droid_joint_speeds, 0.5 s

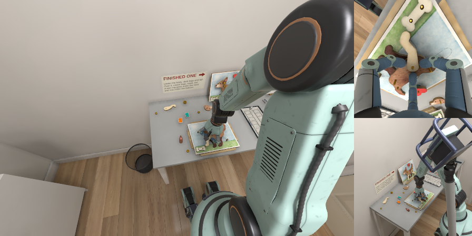R joints 9 16 132 4 22 -26, 324 -57 33, 0 0 -100, 98 22 0, 31, tips 0 -25 133, 20 12 133, -19 10 132. Torso joints 228. Base. Camera 46 195 665, 57 -12 -81, -21 -98 0

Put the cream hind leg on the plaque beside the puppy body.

[0.00, -0.02, 0.00, 0.00, 0.02, 0.00, 0.71, 0.000, -0.002, 0.000, 0.003, 0.001, 0.000, -0.004, 0.002, 0.000, 0.000, 0.000, 0.000, 0.000]
